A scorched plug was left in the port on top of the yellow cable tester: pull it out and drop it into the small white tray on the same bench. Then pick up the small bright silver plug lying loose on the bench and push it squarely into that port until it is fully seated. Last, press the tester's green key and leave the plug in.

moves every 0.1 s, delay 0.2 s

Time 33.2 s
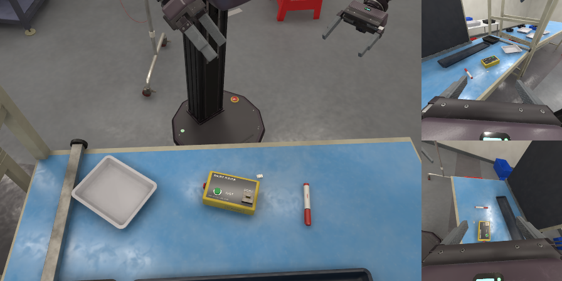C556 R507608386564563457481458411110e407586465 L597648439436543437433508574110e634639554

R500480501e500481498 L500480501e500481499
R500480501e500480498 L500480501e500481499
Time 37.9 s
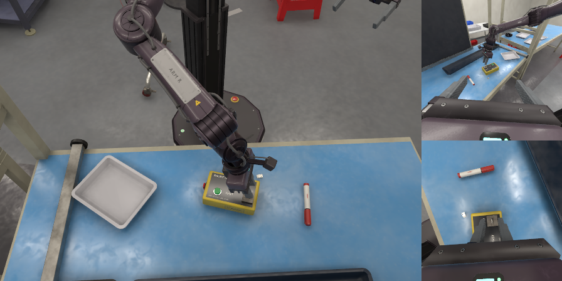C556 R531705349533594492475500403028e461614407 L597628439436543437433508574110e634617555

R500510501500499500500
R500505501
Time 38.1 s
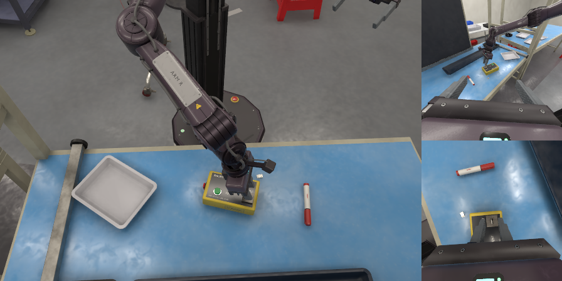C556 R531708349533594492476500403028e462615407 L597628439436543437433508574110e634617555

hold
hold
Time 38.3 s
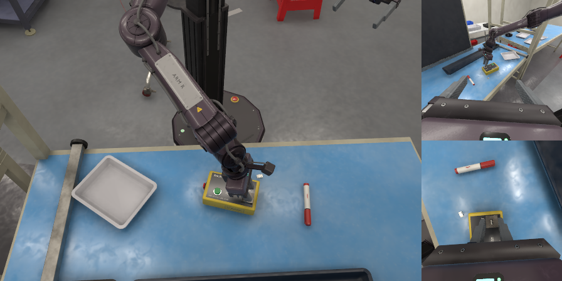C556 R531710349533594492477500403028e463616407 L597628439436543437433508574110e634617555

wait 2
R499498502
R499498503
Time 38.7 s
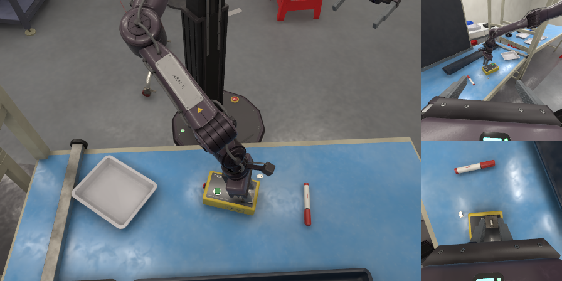C556 R531710349533594492477500403028e463616407 L597627439436543437433508574110e634617555

hold
hold
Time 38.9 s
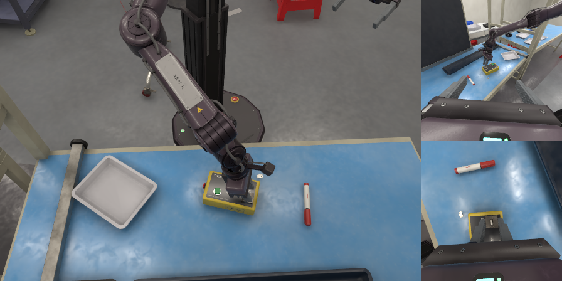C556 R531709349533594492477500403028e463616407 L597628439436543437433508574110e634617555

R500500501
R500504501
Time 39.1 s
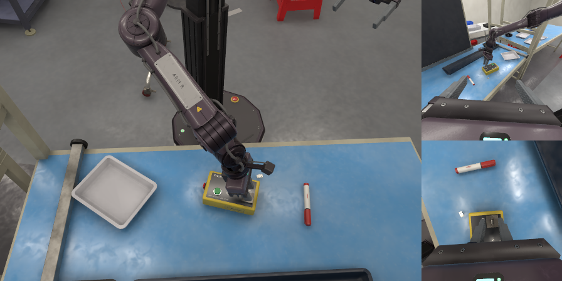C556 R531709349533594492477500403028e463616407 L597628439436543437433508574110e634617555

R500507501
R500509501
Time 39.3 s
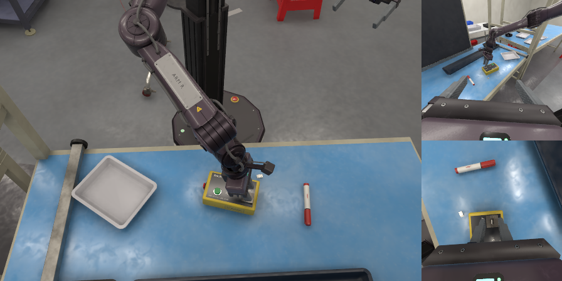C556 R531710349533594492477500403028e463616407 L597628439436543437433508574110e634617555

R499508501
R499504502499500499500
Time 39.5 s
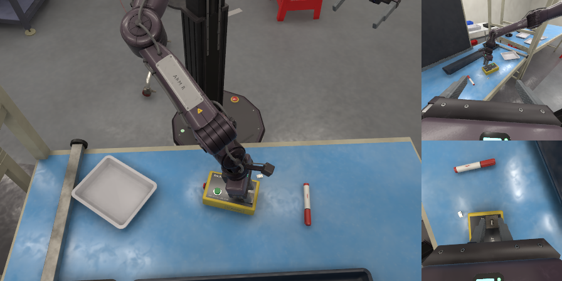C556 R531712349533594492477500403028e465617407 L597628439436543437433508574110e634617555

hold
hold
